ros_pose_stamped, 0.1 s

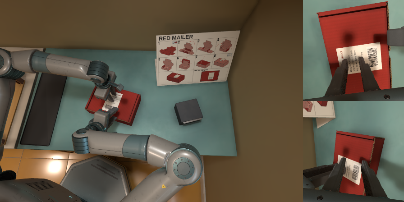R 524 -58 954, 62 8 -78, -77 -12 -63, 39. L 606 12 912, 0 0 -100, -99 -15 0, 27. Base. Camera 394 -320 1759, 31 15 -94, 44 -90 0
right_pose: {position: {x: 0.5242, y: -0.0579, z: 0.9543}, orientation: {x: -0.713, y: 0.617, z: -0.223, w: 0.249}}
right_gripper: {position: 0.0385}
left_pose: {position: {x: 0.6057, y: 0.0118, z: 0.9123}, orientation: {x: -0.758, y: 0.653, z: -0.001, w: 0.000}}
left_gripper: {position: 0.0270}
base: {forward: 0.0000, left: 0.0000, turn_left: 0.000}

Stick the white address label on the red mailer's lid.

right_pose: {position: {x: 0.5212, y: -0.1314, z: 0.9792}, orientation: {x: -0.734, y: 0.635, z: -0.157, w: 0.180}}
right_gripper: {position: 0.0470}
left_pose: {position: {x: 0.5783, y: 0.0071, z: 0.9133}, orientation: {x: -0.758, y: 0.653, z: 0.000, w: 0.000}}
base: {forward: -0.0001, left: 0.0000, turn_left: 0.000}
